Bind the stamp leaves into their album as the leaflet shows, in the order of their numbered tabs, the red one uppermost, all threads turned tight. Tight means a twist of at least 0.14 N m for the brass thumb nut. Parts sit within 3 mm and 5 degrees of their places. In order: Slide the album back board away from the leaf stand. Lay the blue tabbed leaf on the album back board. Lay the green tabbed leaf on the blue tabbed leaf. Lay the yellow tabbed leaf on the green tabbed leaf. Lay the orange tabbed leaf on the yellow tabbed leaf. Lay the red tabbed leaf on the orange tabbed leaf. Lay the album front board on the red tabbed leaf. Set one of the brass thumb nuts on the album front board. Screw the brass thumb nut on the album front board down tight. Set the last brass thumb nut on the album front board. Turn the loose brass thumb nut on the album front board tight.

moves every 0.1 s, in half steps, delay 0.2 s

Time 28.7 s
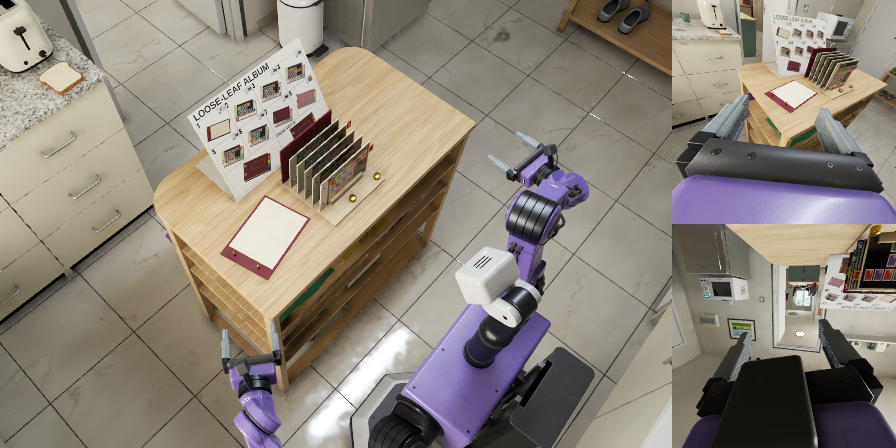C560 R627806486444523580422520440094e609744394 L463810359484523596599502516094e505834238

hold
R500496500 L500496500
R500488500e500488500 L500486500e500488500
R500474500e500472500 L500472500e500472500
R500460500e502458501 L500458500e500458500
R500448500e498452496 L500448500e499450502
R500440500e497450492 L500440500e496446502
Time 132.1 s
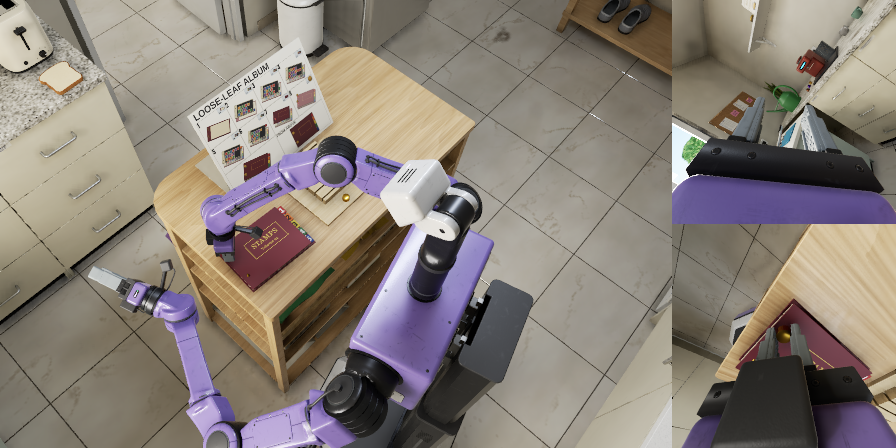C560 R441855428500600500503500600021e511754434 L372809393410480538496593537052e458812297

R500506500499628498500
R500506500500626500500
R500506500502626499500
R498504501502628499500e498502474
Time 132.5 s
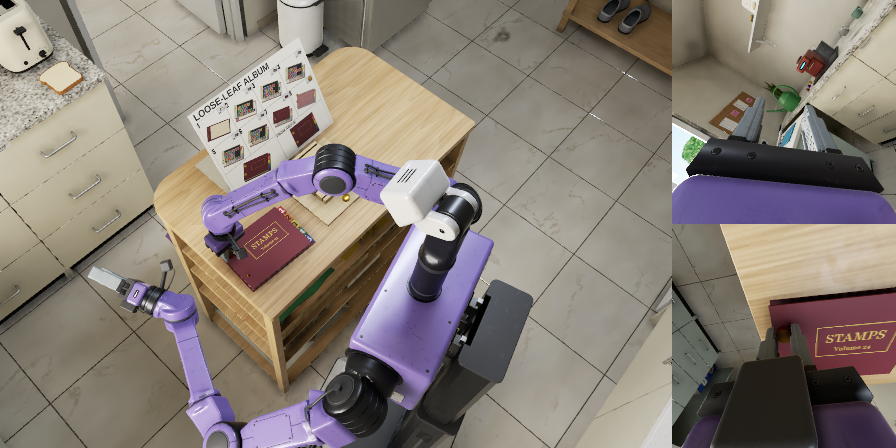C560 R441855428500600499575501566021e510753428 L371809393410480538496593537052e458812297

R498504501500628500500e498504487
R500504500500602500500
R500504500500560500500
hold
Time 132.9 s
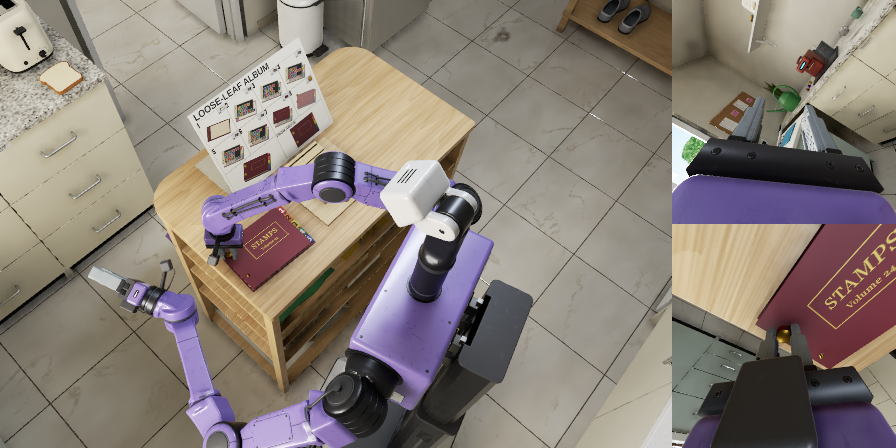C560 R441855428500600500600500492021e510752423 L372809393410480538496593537052e458812297

hold
hold
R501504502499450498510e503504540
R501504502500400500500e506508571
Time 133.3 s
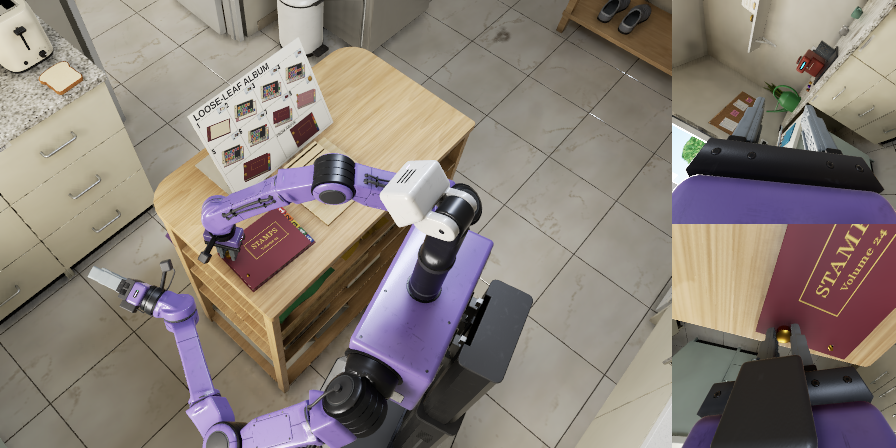C560 R441855428500600500597500475021e510752421 L371809393410480538496593537052e458812297

R500502503500368500500
R500500500500362500500e507514555
R499498498500362500500
R499498498500362500500
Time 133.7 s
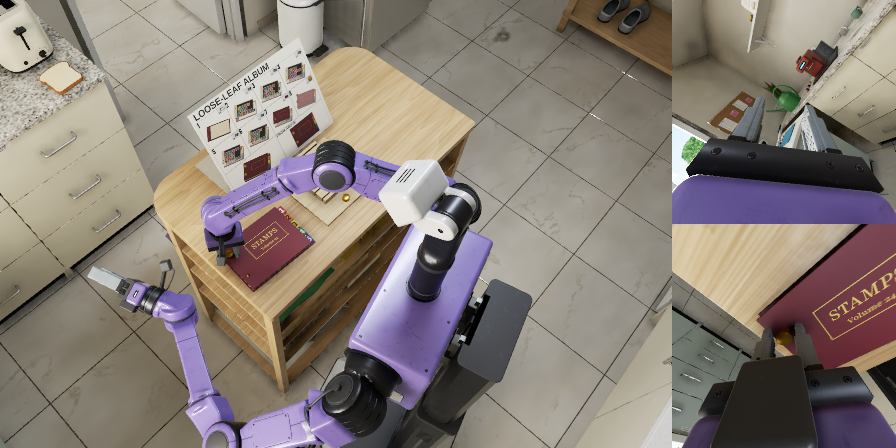C560 R441856428500600500594500534031e511754430 L371809393410481539496593537052e458812297

R500498500500362500500
R501500502500364500500
R501500502500364500500
R500500500500364500500
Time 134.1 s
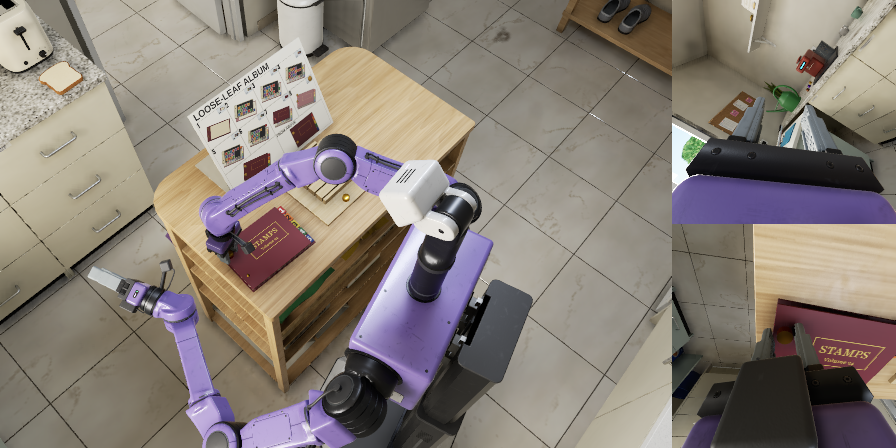C560 R441855428500600500534500594031e512756438 L371809393410481538496593537052e458812297

R500498500500362500500
R502500499500362500500
R500500500500362500500e509526531
R500500500500362500500
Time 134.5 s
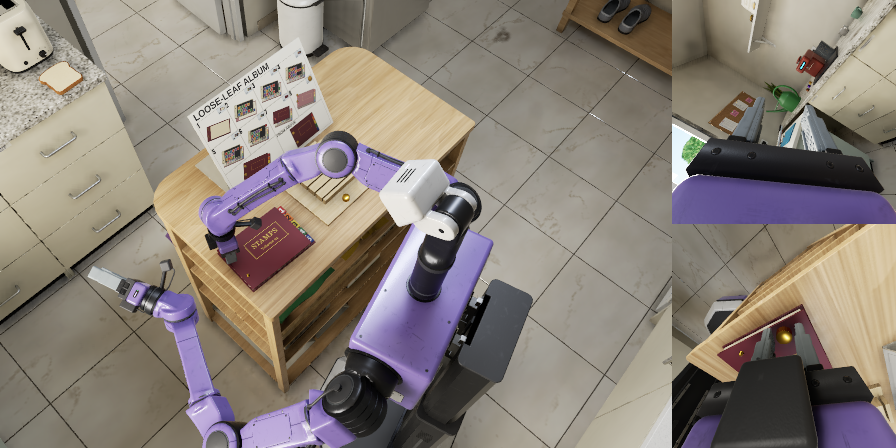C560 R441855428500600500450500586031e513759443 L371809393410480538496593537052e458812297

R500498500500364500500
R500500500500364500500
R500500500500362500500e507528522
R500500500500362500500
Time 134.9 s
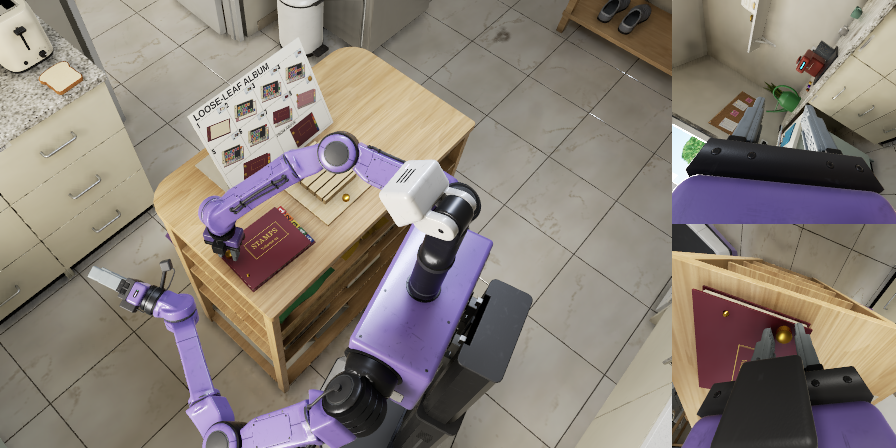C560 R441855428500600500401500517031e514764448 L371809393410481538496593537052e458812297

R500500500500362500500
R500500500500362500500e509528518
R500500500498362501500
R500498500498380501481
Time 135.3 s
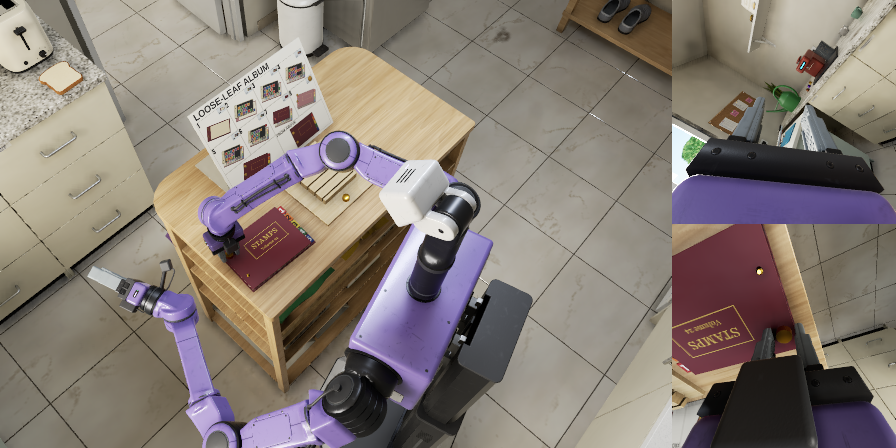C560 R441855428500600500424500434031e515768451 L371809393410481538496593537052e458812297

R500500500500462500500
R500500500500554500500e499490496
R500500500500616500500
R500500500500638500500
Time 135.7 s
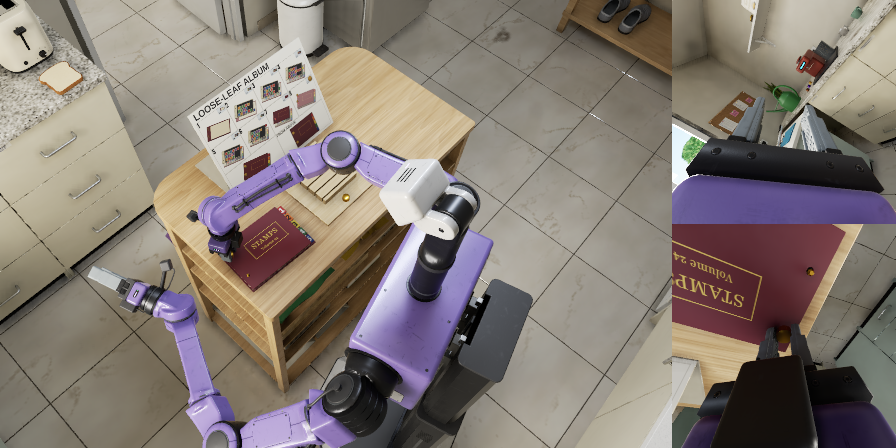C560 R441855428500600500467500405021e516772454 L371809393410481538496593537052e458812297

R500500500500640500500e492472483
R500500500500640500500
R500500500502640499500e497476482
R500500500502642499500
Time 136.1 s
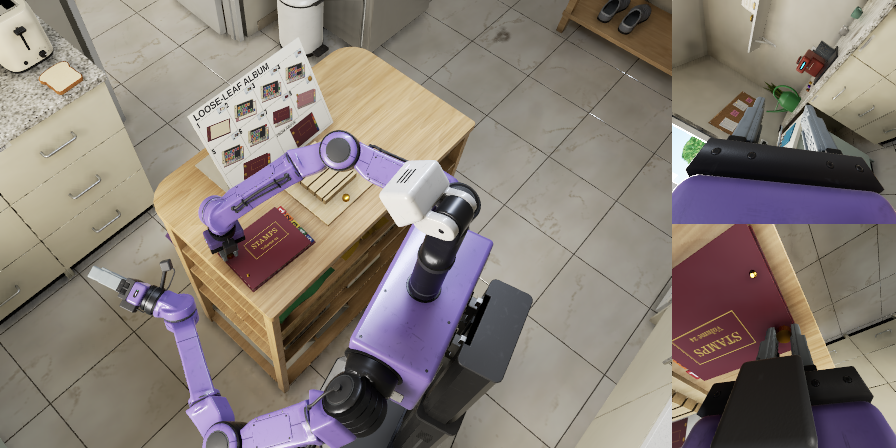C560 R441855428500600500408500462021e515768451 L371809393410480538496593537052e458812297

R500500500500642500500
R500500500500640500500
R500500500500640500500e491480474
R500500500500640500500
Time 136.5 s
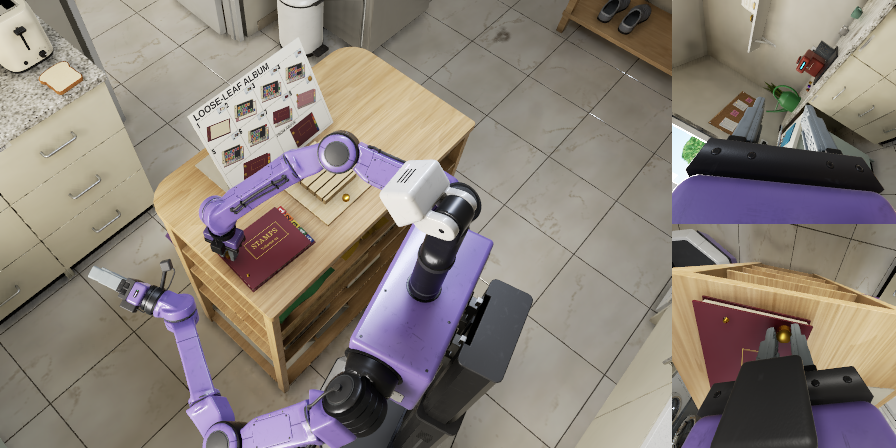C560 R441855428500600500413500549021e514763448 L371809393410480538496593537052e458812297

R500500500500640500500
R500500500500640500500
R500500500500640500500
R500500500500640500500
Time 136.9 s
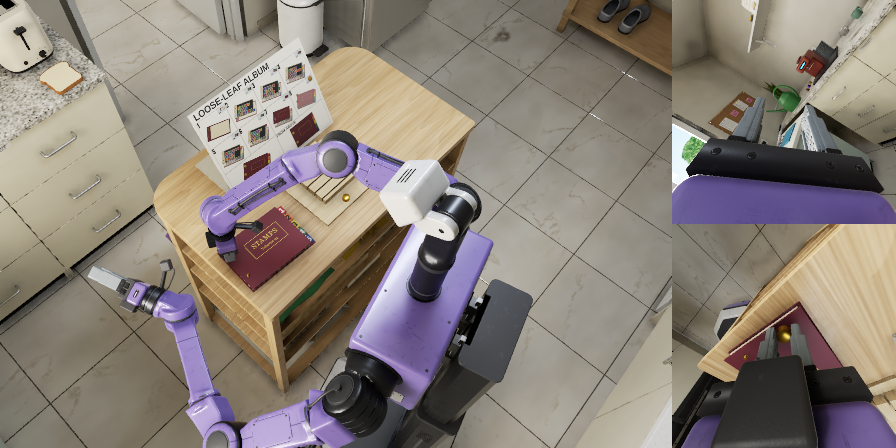C560 R441855428500600500483500599021e513758442 L371809393410480538496593537052e458812297

R500500500500640500500e493488468
R500500500500640500500
R500500500500640500500
R498500501500640500500e496494478
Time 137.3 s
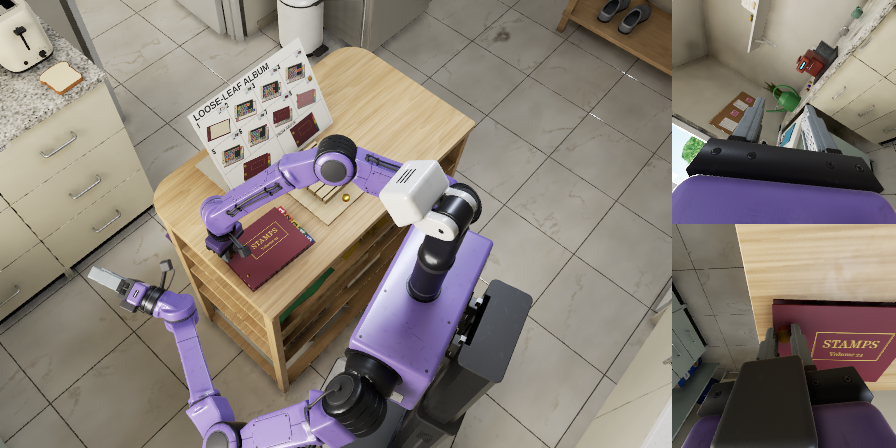C560 R441855428500600500566500575021e511755436 L371809393410480538496593537052e458812297

R498500501500640500500e497500492
R500500500500640500500e498502501
R500500500500640500500
R500500500500632500500
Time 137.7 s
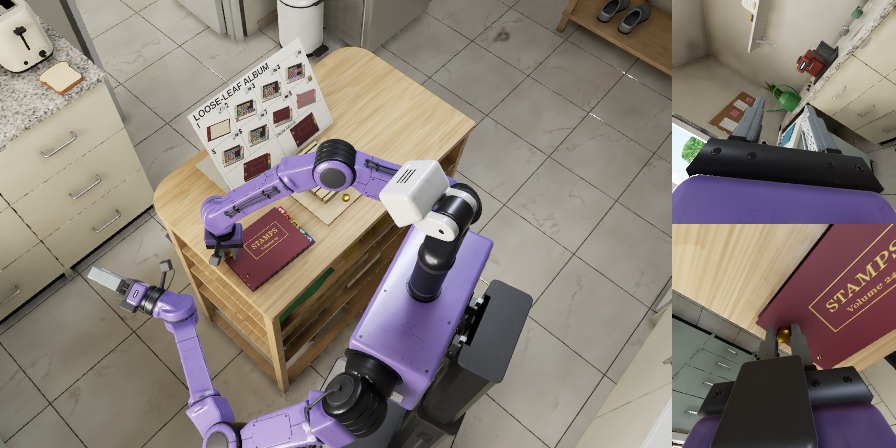C560 R441855428500600500600500495021e511754432 L371809393410480538496593537052e458812297

R500500500500590500500e497498482
R501500502500544500500
hold
hold
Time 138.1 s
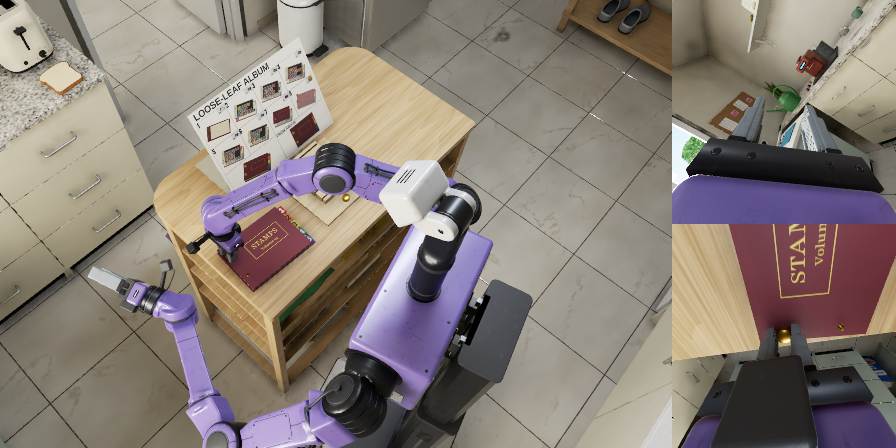C560 R441855428500600500572500431021e511753428 L371809393410480538496593537052e458812297

hold
R501500502502450499510
R501500502502400499500
R500500500500366500500
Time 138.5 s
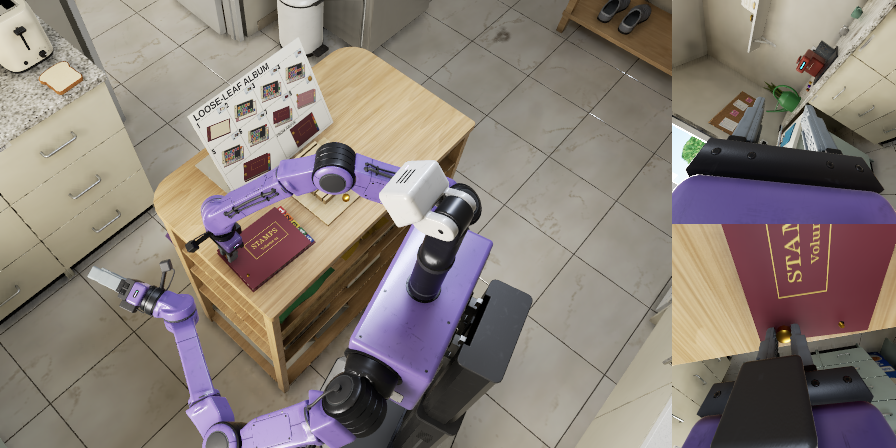C560 R441855428500600500572500430026e511753429 L371809393410480538496593537052e458812297

R500500500500362500500
R502500499500360500500e504516542
R500500500500360500500
R498500501500360500500
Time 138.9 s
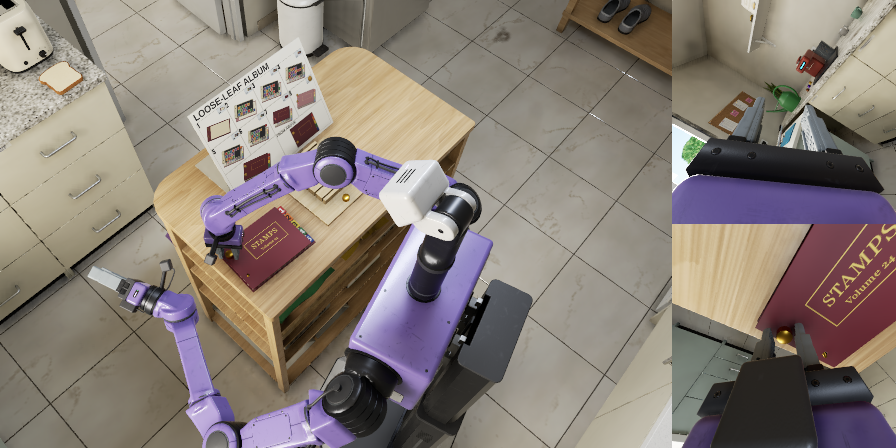C560 R441855428500600500600500493031e511754433 L371809393410481539496593537052e458812297

R500500500500360500500
R500500500500360500500
R502500499500360500500e507524535
R500500500500360500500
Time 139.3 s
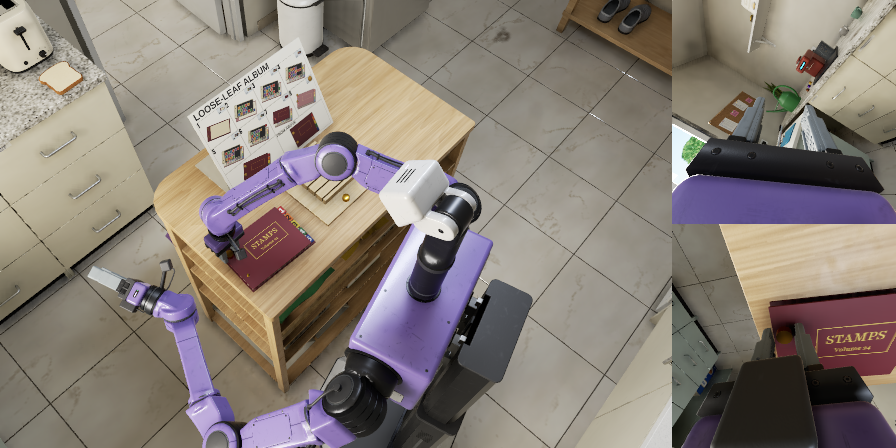C560 R441856428500600500559500581031e512757440 L371809393410481539496593537052e458812297

R500500500500360500500
R500500500500362500500e507530530
R500500500500362500500
R500500500500360500500
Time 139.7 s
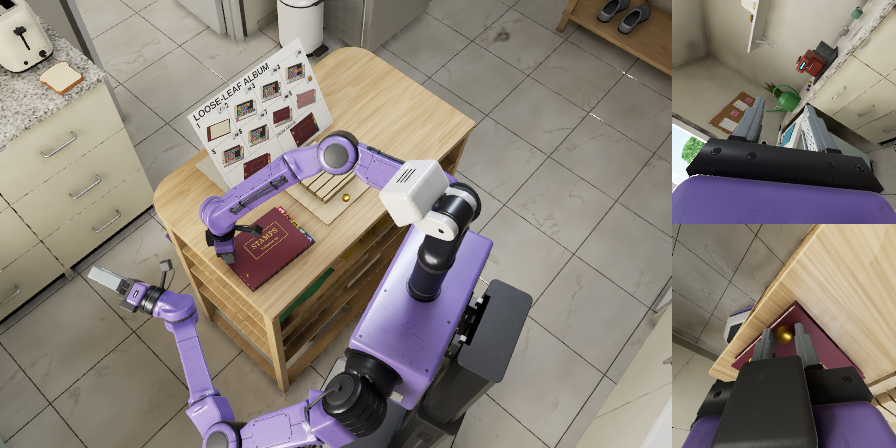C560 R441855428500600500474500597031e513762446 L371809393410481539496593537052e458812297

R501500502500360500500
R500500500500360500500e510526520
R500500500500360500500
R500500500500360500500
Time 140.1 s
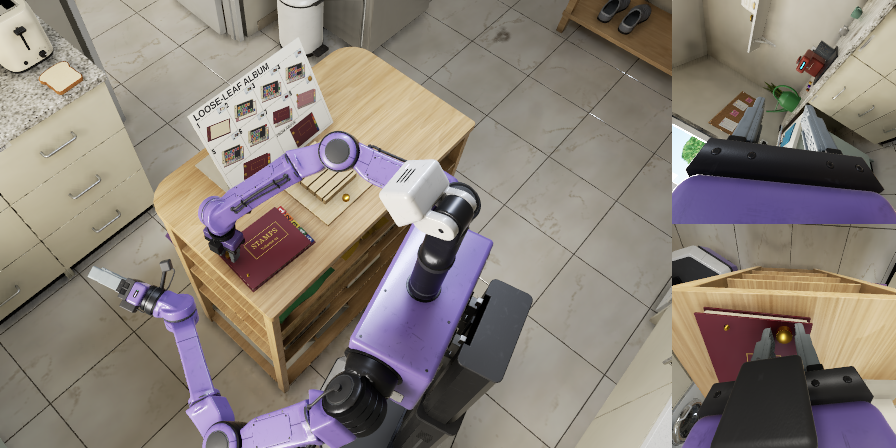C560 R441855428500600500409500541031e515767450 L371809393410481538496593537052e458812297

R500500500500360500500e505530514
R502500499500360500500
R502500499498360501500
R500500500498360501500e507526512 Le500500500
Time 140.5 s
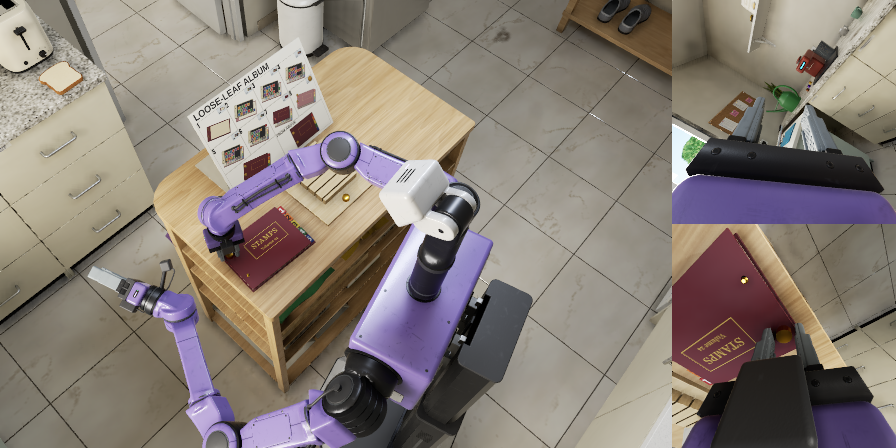C560 R441855428501600500411500455031e516772453 L371809393410481538496593537052e458812297

R500500500501376502479
R500500500501460502500
R500500500500554500500e499490498
R500500500500618500500
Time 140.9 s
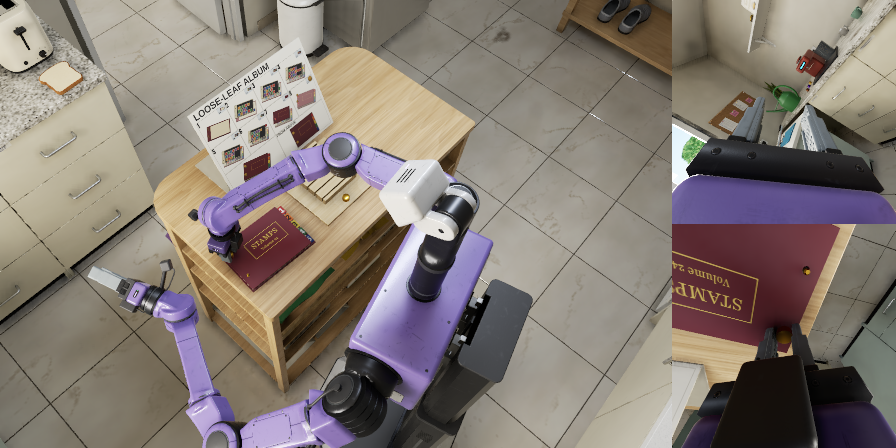C560 R441855428500600500472500404021e517777455 L371809393410481538496593537052e458812297

R500500500500638500500
R500500500500640500500e494474489
R500500500500640500500
R500500500500640500500e496476488
